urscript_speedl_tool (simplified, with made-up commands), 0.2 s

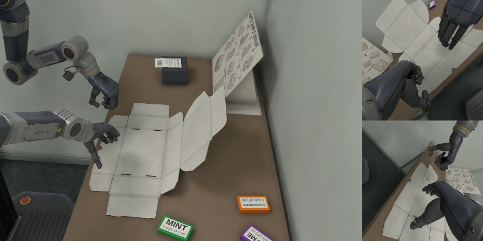R -208 815 855, 31 95 -2, 9 -1 100, 94, tips 15 -8 124, 21 101 126, 4 102 125, -12 102 122, -28 101 104. L -231 800 1052, -9 100 3, -96 -10 26, 11, tips 16 -17 107, 20 -42 87, 6 -44 75, -10 -40 66, -21 -39 60. Base. Camera 895, 3 62 78, 100 -4 0

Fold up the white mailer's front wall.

right: speedl(in_tool([-0.159, 0.088, 0.065, 0.00, 0.00, 0.00]), a=5)
right: rq_move(63)
right: set_thumb([0.000, 0.040, 0.000])
right: set_index([0.000, -0.049, 0.001])
right: set_middle([0.000, -0.040, 0.000])
right: set_ring([0.000, -0.040, 0.000])
right: set_little([0.005, -0.030, 0.015])
left: speedl(in_tool([0.114, -0.055, 0.073, 0.52, 0.02, -0.05]), a=5)
left: rq_move(230)
left: set_thumb([0.000, 0.000, 0.000])
left: set_index([0.002, 0.011, -0.029])
left: set_middle([0.000, 0.000, 0.000])
left: set_ring([0.000, 0.000, 0.000])
left: set_little([0.000, 0.000, 0.000])
set_base([0.000, 0.000, 0.00])
